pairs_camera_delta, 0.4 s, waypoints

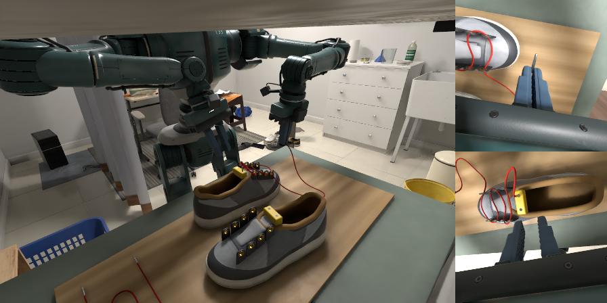R -15 -7 612, 35 88 33, -74 48 -48, 20. L 172 -37 707, -3 83 55, 80 -31 51, 2. Base. Camera 447, -6 -89 -45

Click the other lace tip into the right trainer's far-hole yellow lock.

R: position x=+47 y=-18 z=+57 rotation rx=-17.3 ry=+7.3 rz=+0.7 | L: position x=-47 y=+8 z=-46 rotation rx=+1.2 ry=+0.1 rz=+1.6 grip=-2 | base forward=+0 left=+0 turn_left=+0.0
